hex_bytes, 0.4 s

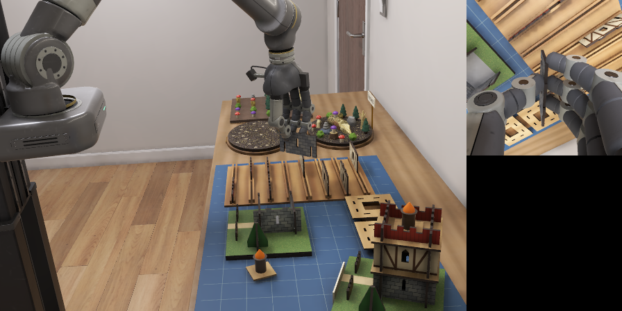R 103 438 1232, 6 100 7, 62 -9 78, 0, tips 0 -10 176, 30 11 178, 0 11 177, -30 11 178. Base. Camera 624, -3 37 93, 100 8 0

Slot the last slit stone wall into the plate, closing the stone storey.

77F4717F07F9853468FFF800800800800800800800800800800800800800800800
